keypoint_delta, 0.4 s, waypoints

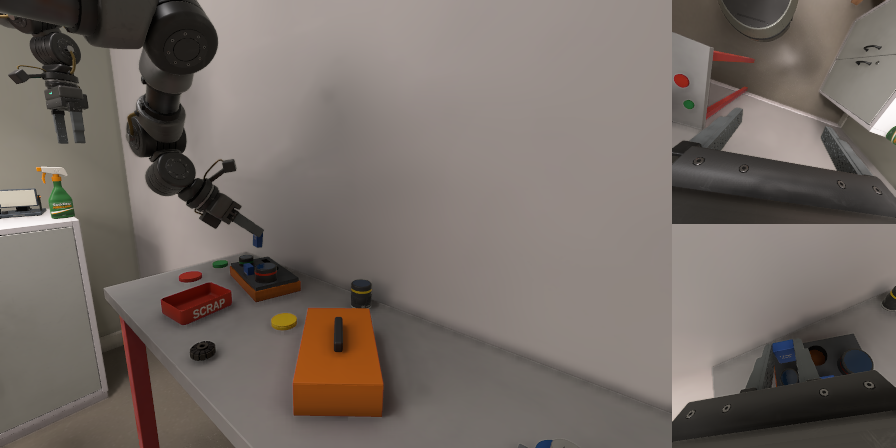R -188 177 721, 65 63 42, 56 -3 -83, 27. L -684 -27 853, 0 100 0, -82 0 57, 110. Base. Camera 289, 0 22 98, 100 -1 0

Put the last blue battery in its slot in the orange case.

R507516502513479508507481516 L500499500 B500500500
